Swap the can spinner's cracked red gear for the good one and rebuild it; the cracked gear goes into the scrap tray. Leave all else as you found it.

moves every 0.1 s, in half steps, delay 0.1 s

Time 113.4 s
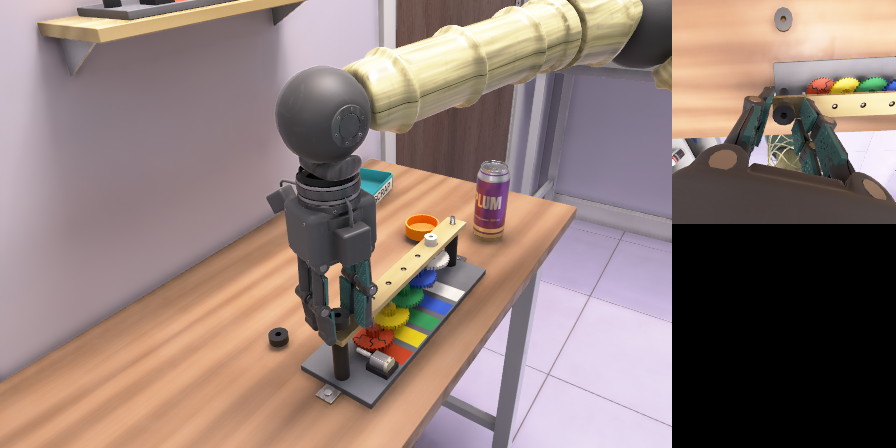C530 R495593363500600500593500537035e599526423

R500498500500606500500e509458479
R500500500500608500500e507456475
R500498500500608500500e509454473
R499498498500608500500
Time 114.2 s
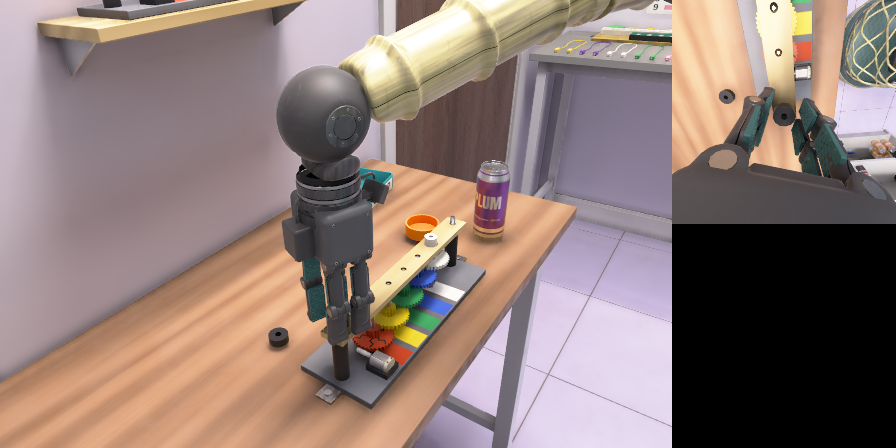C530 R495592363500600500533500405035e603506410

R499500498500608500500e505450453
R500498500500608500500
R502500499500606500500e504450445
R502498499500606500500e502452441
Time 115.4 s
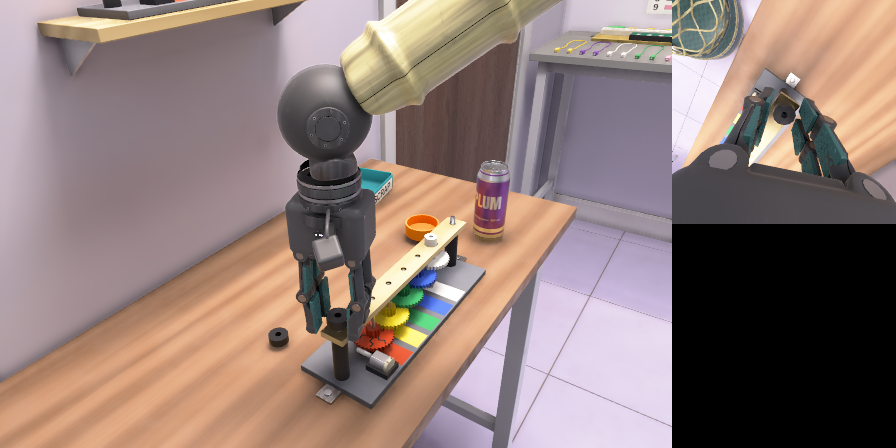C530 R495592362500600500411500546035e602477365

R501500502500544500500
hold
R500500500502502499500
R500502500500500500465
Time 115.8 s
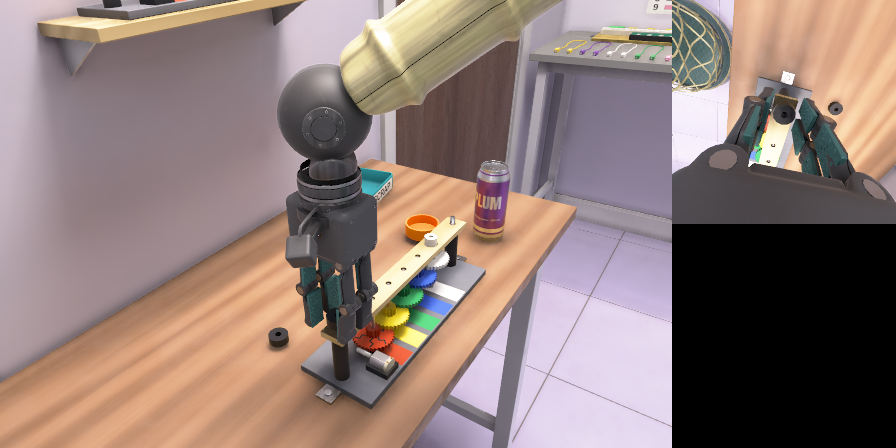C530 R495592363500600500423500563035e601476360

hold
hold
hold
hold
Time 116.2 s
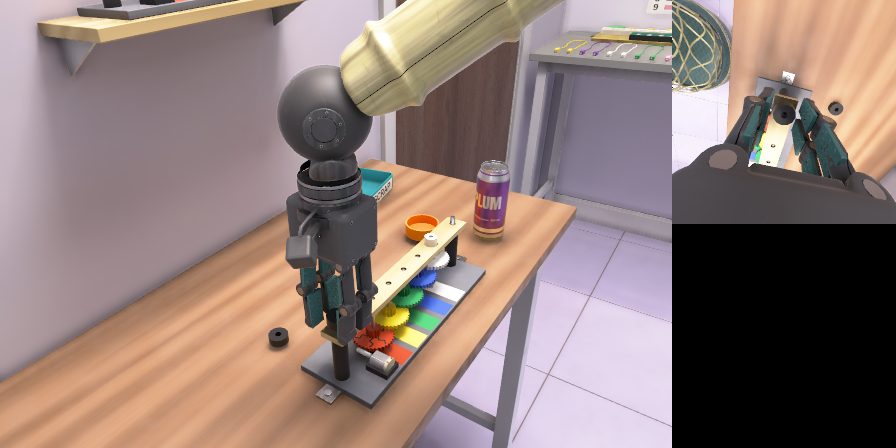C530 R495592363500600500422500563034e601476360

hold
hold
hold
R500498500500498500500
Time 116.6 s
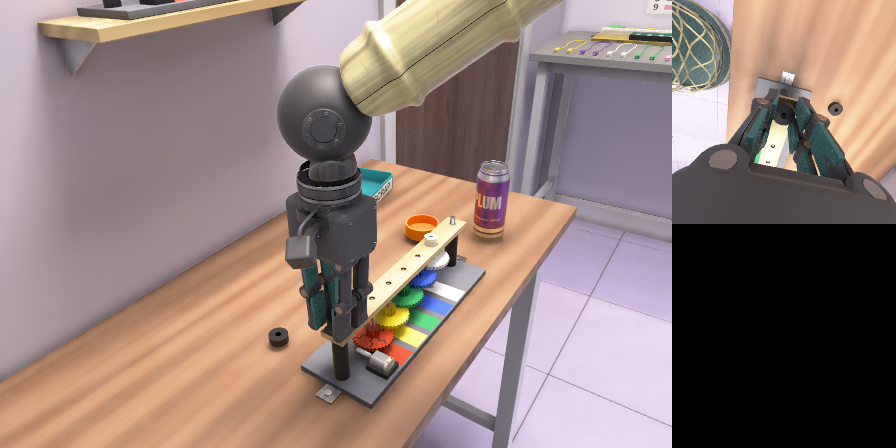C530 R495592363500600500422500563023e601476360

R500498500502478499500e503506523
R500498500502452499500
R500498500500424500500
R500498500500404500500e510528584
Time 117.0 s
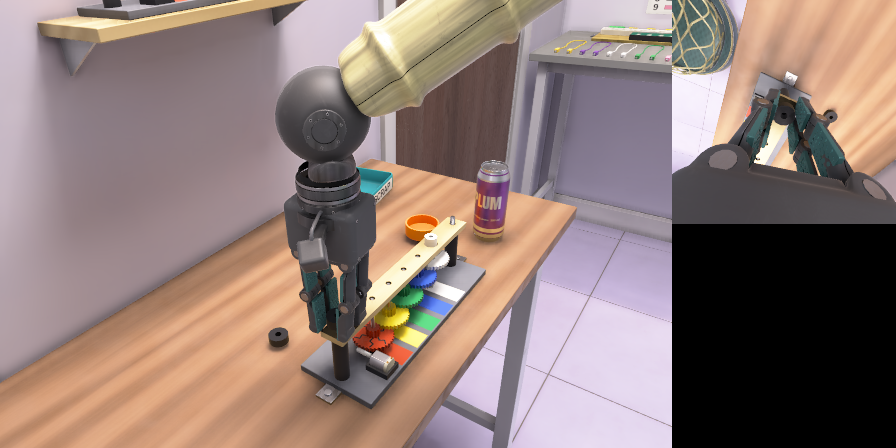C530 R495592363500600501406500534023e602478368

R500498500500396500500
R500498500498394501500
R500498500497392499500e506546586
R500500500499392498500
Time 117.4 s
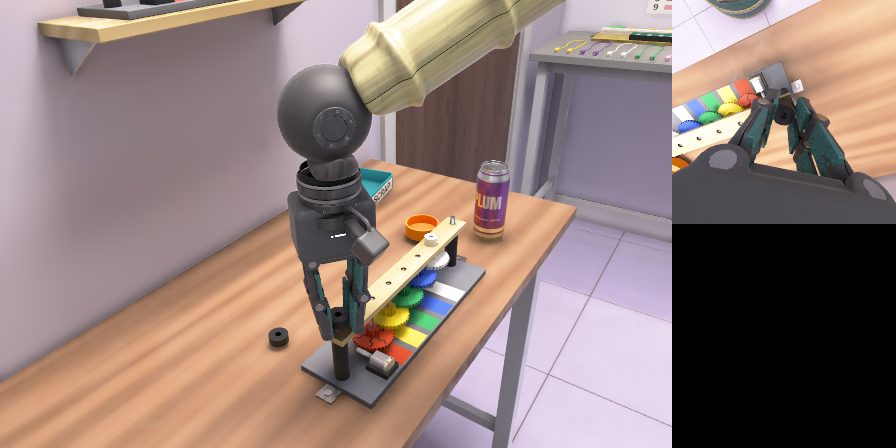C530 R495592363500600500410500456023e603487387

R500502500500394500500e499550574
R502502499500394500500
R502502499500394500500e497552564
R500502500500394500500
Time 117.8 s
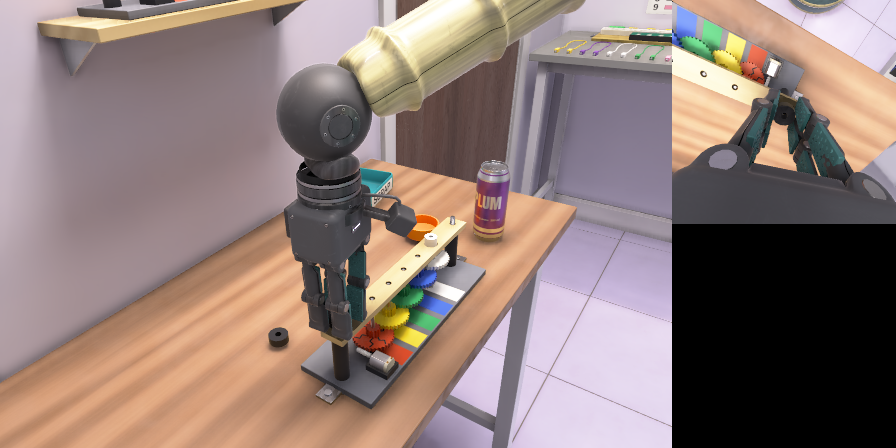C530 R495592363500600500470500405023e603497402

R500500500500392500500e495554552
R500500500500392500500e494554550
R500500500502394499500e492552544
R500500500502394499500
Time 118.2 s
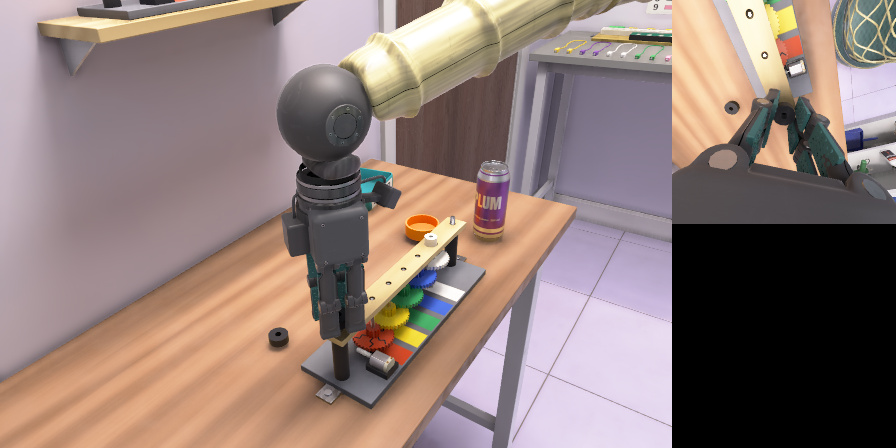C530 R495592363500600500548500412023e602509412

R500500500500392500500e493550535
R500500500500392500500e493552535
R500500500500394500500
R500500500500394500500e491546527
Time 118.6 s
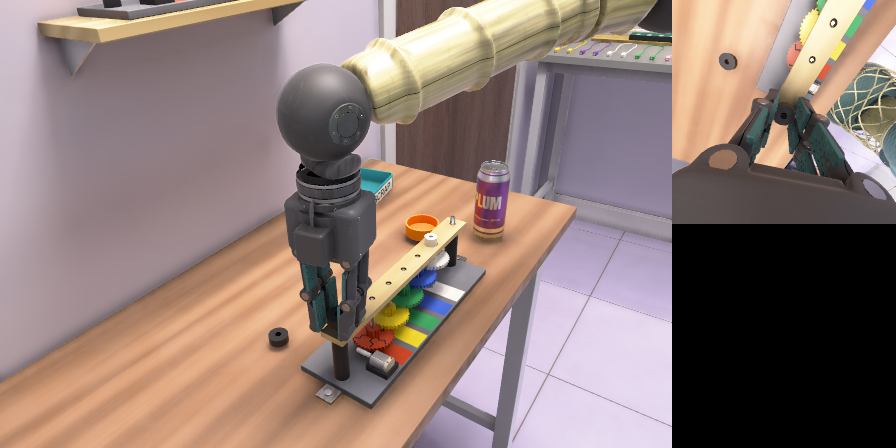C530 R495592363500600500597500474023e601519419

R502500499502392499500e489548526
R500500500500392500500
R500498500500394500500e490542519
R500498500500394500500
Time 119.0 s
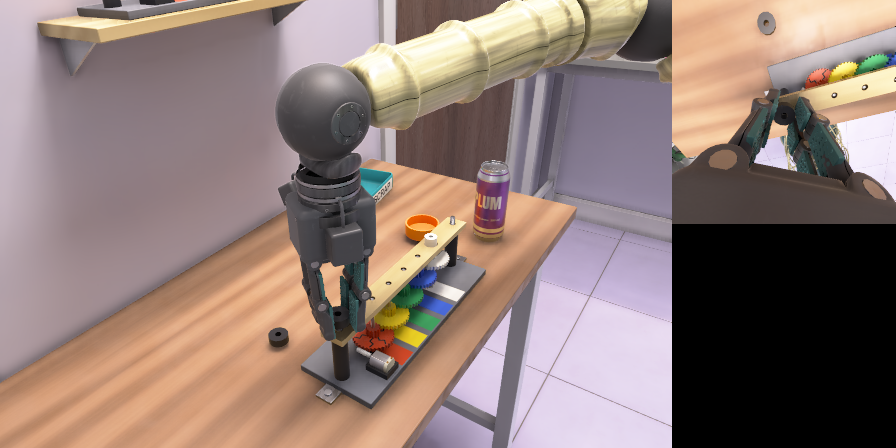C530 R495592363500600500586500552023e599529424

R500498500500392500500e489542515
R500498500500392500500
R500498500500392500500e490538513
R502498499502394499500e489536511
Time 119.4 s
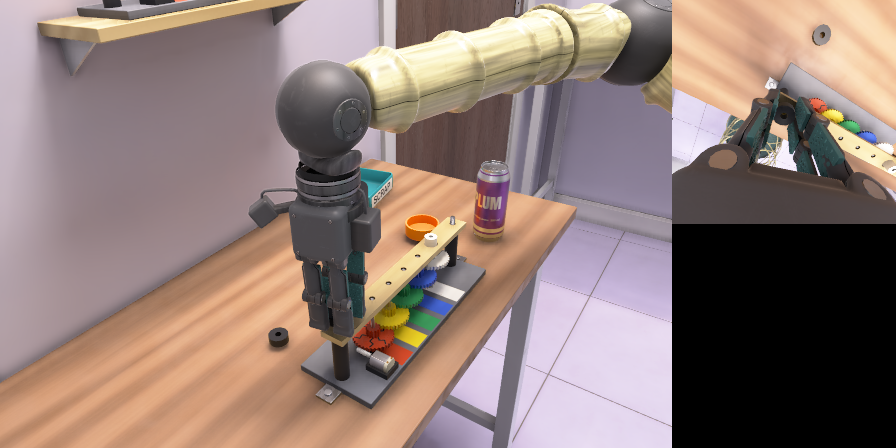C530 R495591363500600500521500598022e597538428

R499498498500408500500
R500498500500426500500e492528507
R500498500500456500500
R500500500500484500500
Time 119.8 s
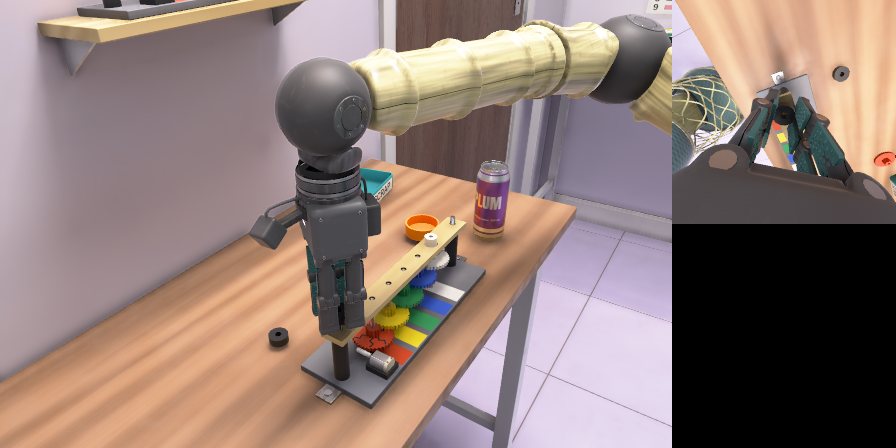C530 R495591363500600500467500595022e595543429

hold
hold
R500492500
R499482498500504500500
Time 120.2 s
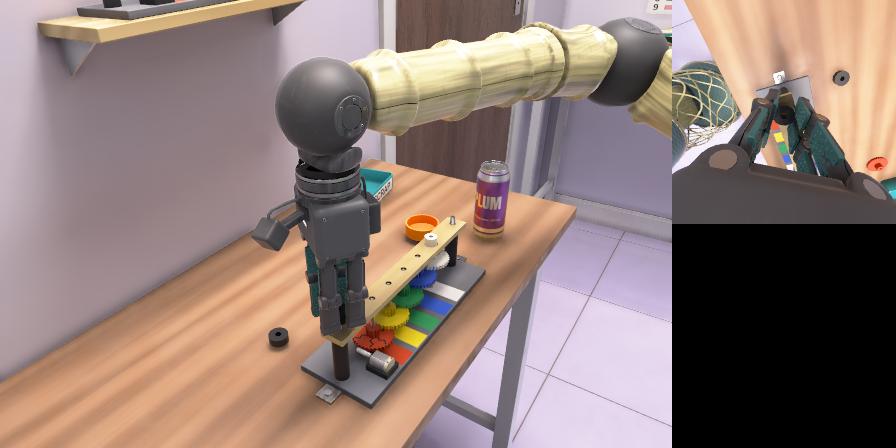C530 R495590363500600500466500594022e595543429

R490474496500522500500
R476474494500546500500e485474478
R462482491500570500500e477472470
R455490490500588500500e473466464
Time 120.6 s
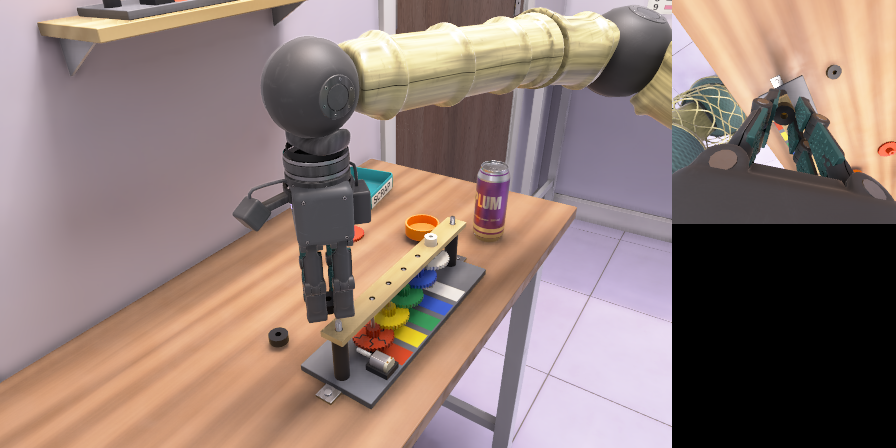C530 R490585362500600500498500600023e592538425

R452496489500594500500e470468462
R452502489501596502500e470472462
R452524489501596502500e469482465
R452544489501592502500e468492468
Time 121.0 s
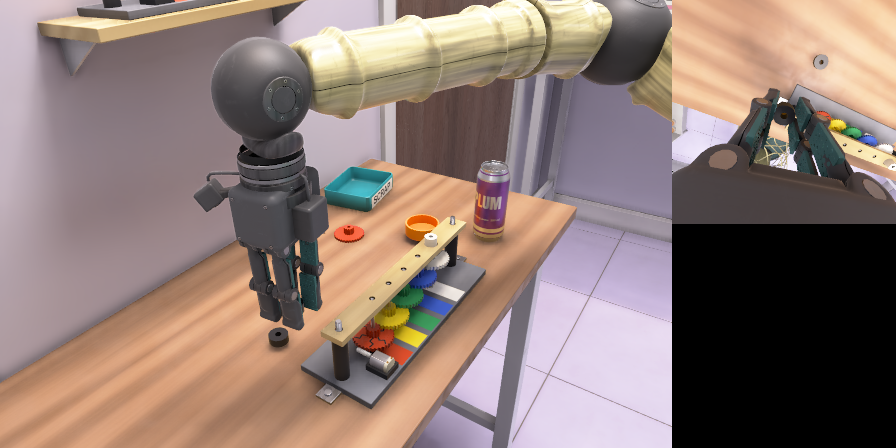C530 R480587359500600500564500576023e586532417

R460572492501578502500e470510480
R472594494500558500500e472526490
R484600498500534500500e478536500
R493590499501516502500e485534506
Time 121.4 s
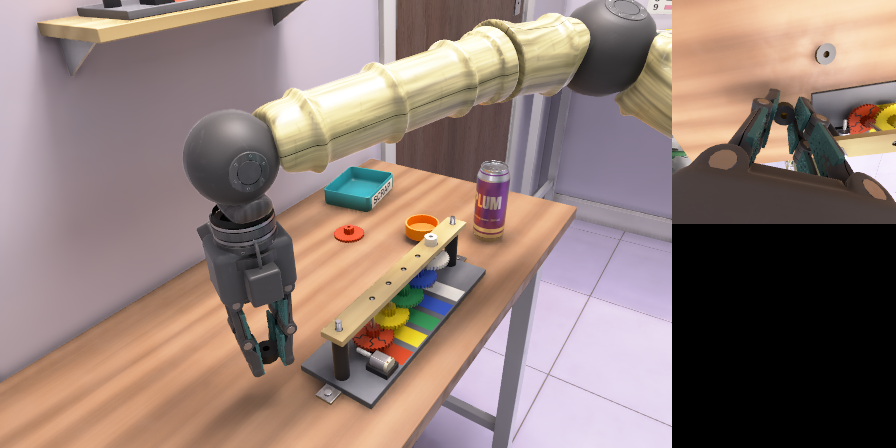C530 R473605358501600500591499541022e579536413

R497562499e492526507
R500532500
R502518499500500500500
R502514499
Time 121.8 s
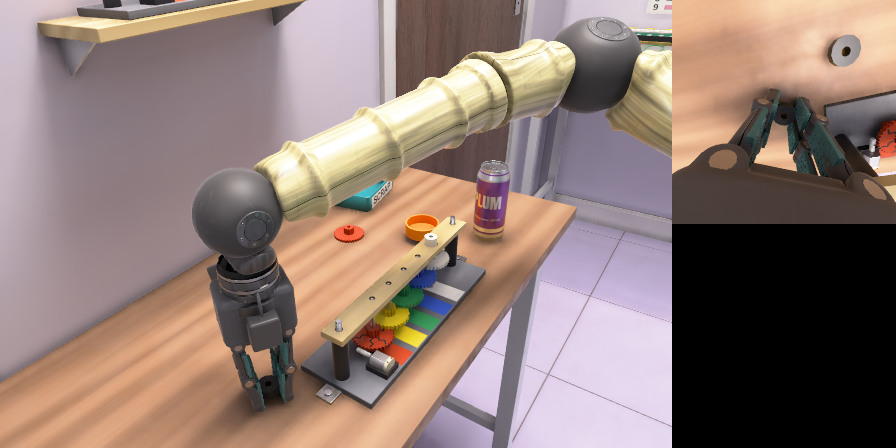C530 R473615358500600500592500539022e578540414

hold
hold
R500506500
R500502500500500500519
hold
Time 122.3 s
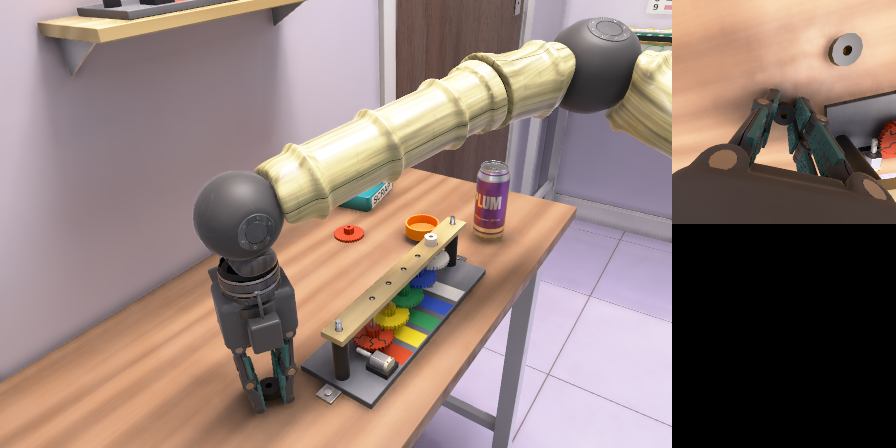C530 R473615358500600500592500538023e578540414

hold
R500498500
hold
hold
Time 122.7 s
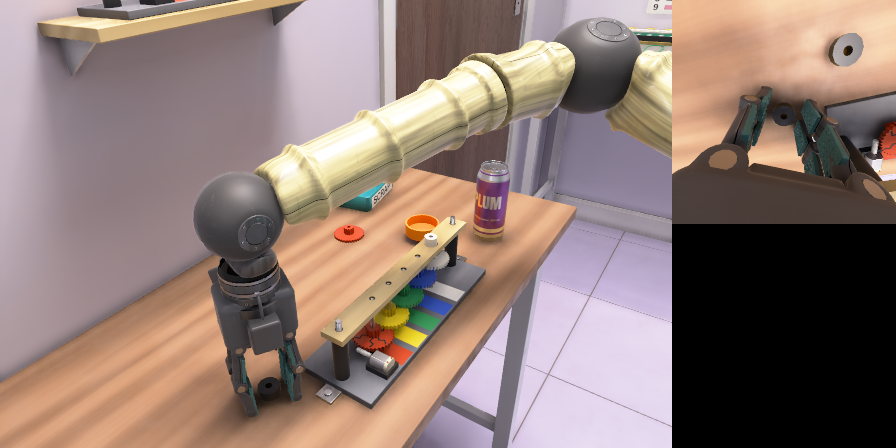C530 R473615358500600500592500538042e578540414

hold
R502480499
R502456499e506484498
R505430502500504500500e514472497
R512416508500508500500e523460497
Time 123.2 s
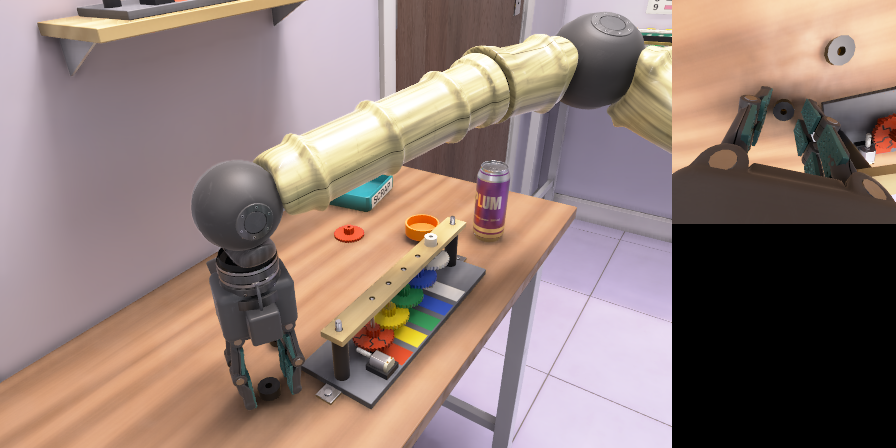C530 R473609358500600500592500538042e580536414

R527412519500518500500e537454507
R542422531500528500508e552452516
R558440544499538498500e566456525
R568456551499546498500e575462532
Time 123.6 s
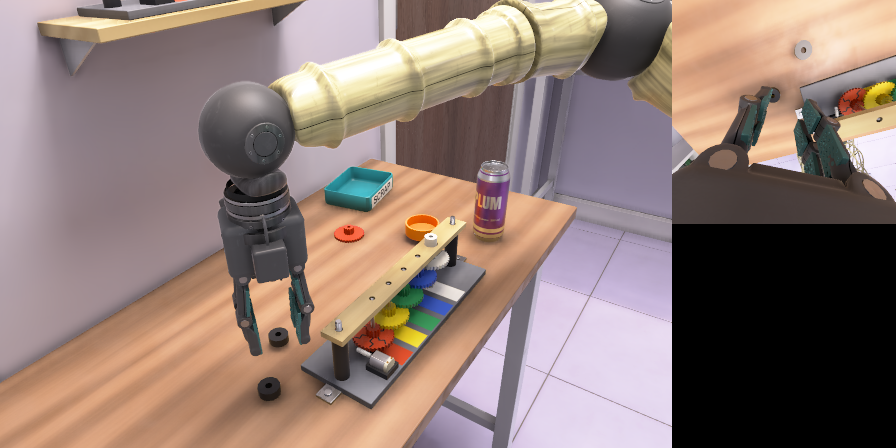C530 R480591363499600500597500522045e591526417

R574474557500552500500e581468536
R577488558500554500500e586472537
R579496557499552498500e585478535
R579500559499552498500e586482532
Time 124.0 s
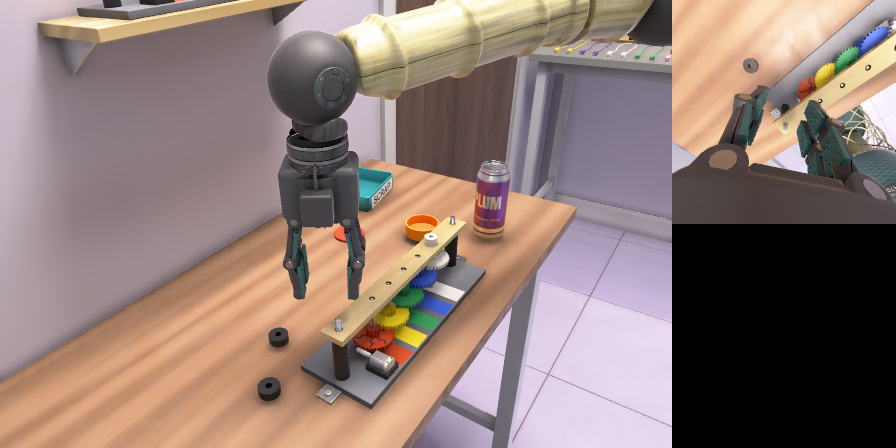C530 R496586375499600500599501484049e609520425

R578504560499554498500e585484531
R574510557499552498500e581488526
R561516545499542498500e566492519
R542522531499528498500e545500515
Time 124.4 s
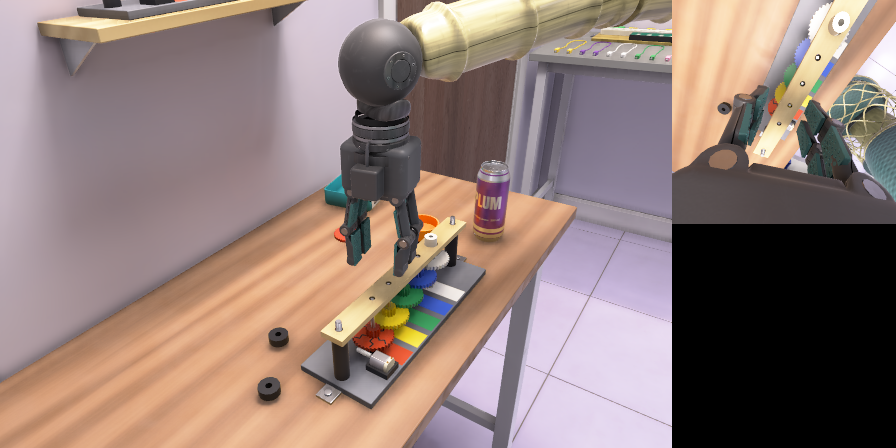C530 R513588388500600500585500447049e627518431

R519530516502514499500e519506510
R504536505e499512509
R500532500
R500522500500500500500
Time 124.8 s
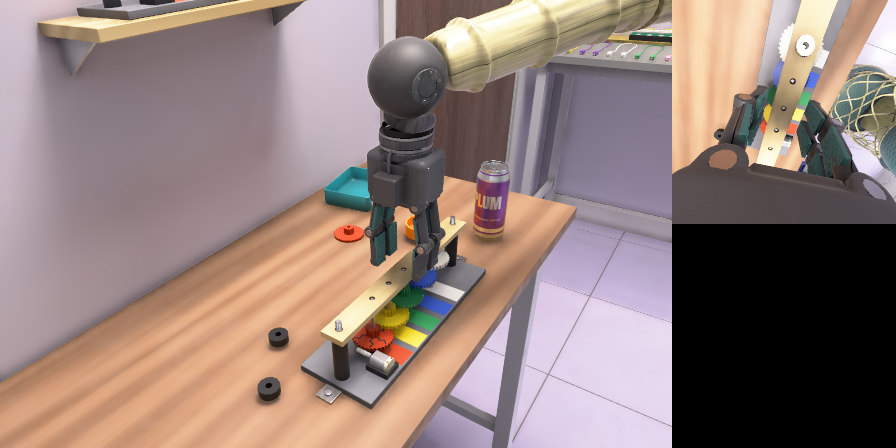C530 R517594391500600500580500440050e629519433

hold
R499502498500500500460
R499500498500500500460
R500500500500500500460
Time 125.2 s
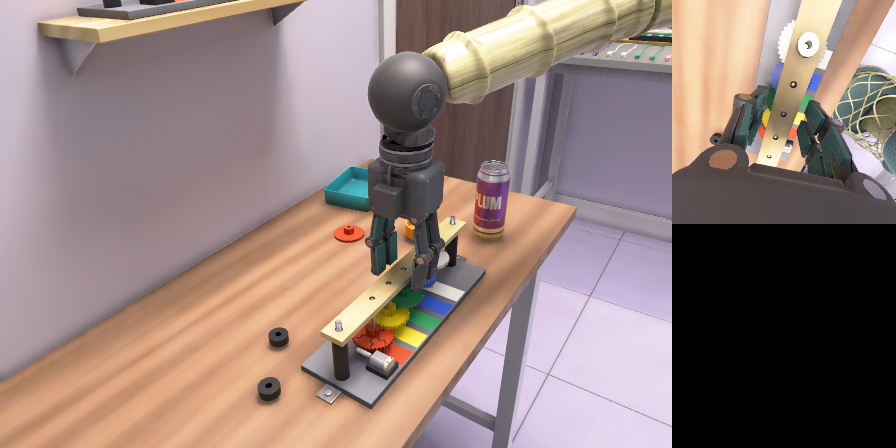C530 R517597391500600500580500439043e629520433

R500500500500500500466
hold
hold
R500500500
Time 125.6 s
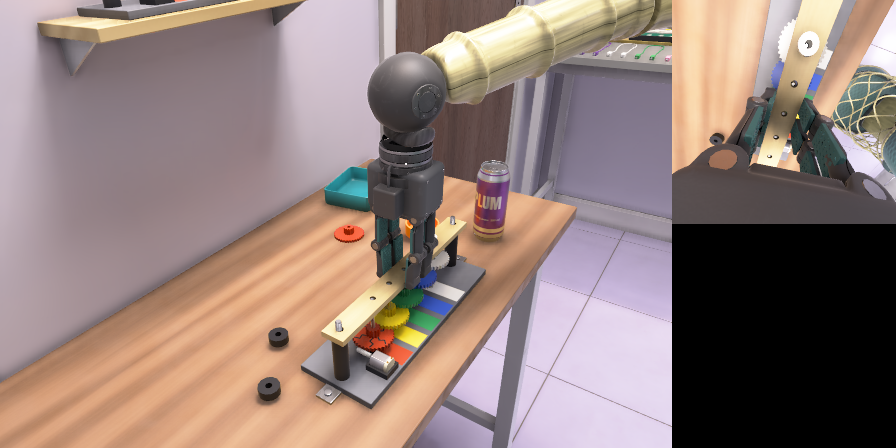C530 R517597391500600500580500439030e629520433

hold
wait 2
R500486500
R500472500
R500462500
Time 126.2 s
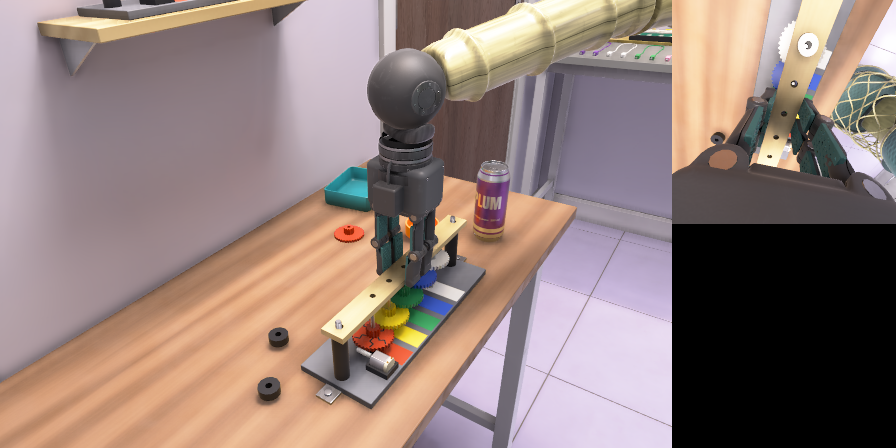C530 R517594391500600500579500439030e629519432

R496464500e500492494
R476468505
R453474512
R425480517
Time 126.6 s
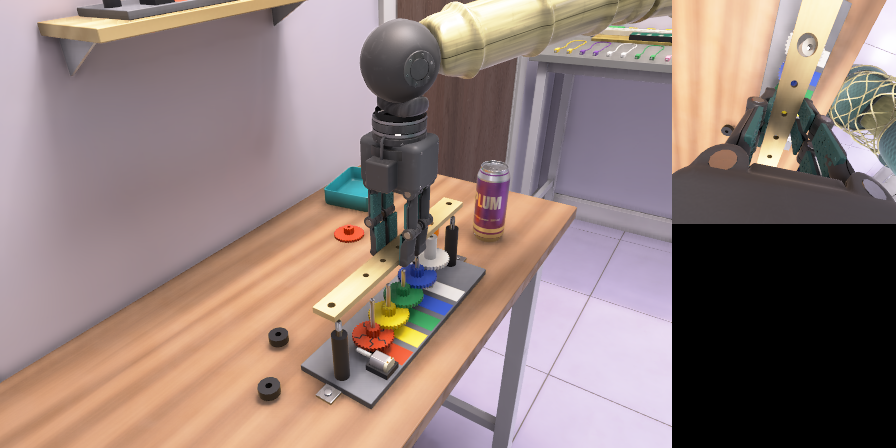C530 R512587393500600500579500439030e626517430

R406490523e422512477
R398500526e416522478
R399512527e415526476
R408530524e420532478
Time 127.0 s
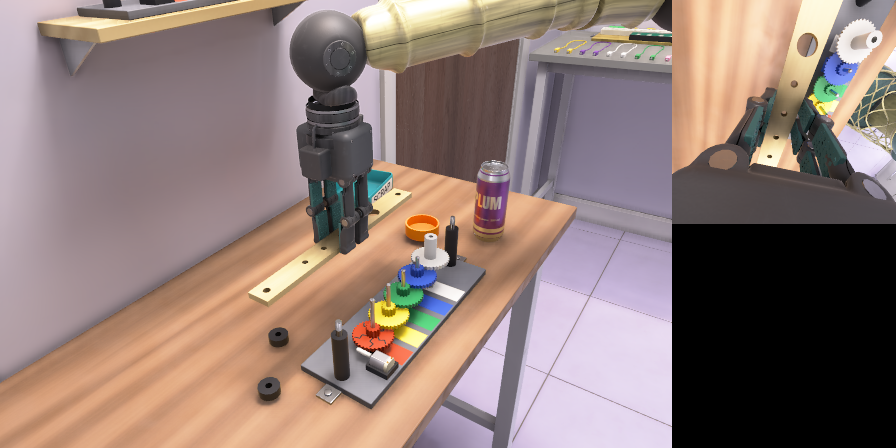C530 R491586398501600499579499439030e608521425

R418554520e428540481
R436578517e442546491
R458590513e457546500
R477592507e473544509
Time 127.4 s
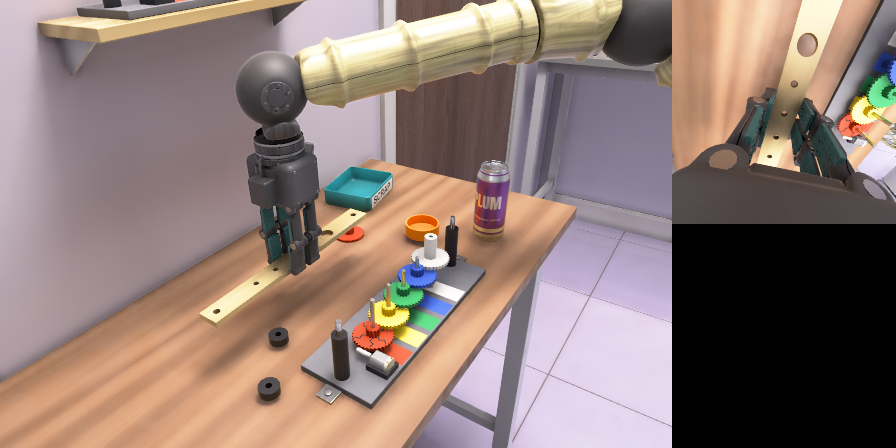C530 R477601402501600500579499439030e595530423

R490584502e483540511
R496560501
R500534500
R502518499
